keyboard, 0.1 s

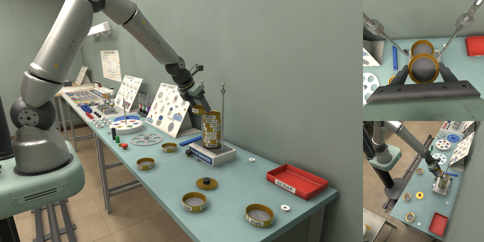R 75 246 1005, 46 82 34, 59 0 -81, 79. Base. Camera 500, -1 29 96, 100 3 0

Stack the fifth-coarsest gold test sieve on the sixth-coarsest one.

> d15 r2 w11 x10
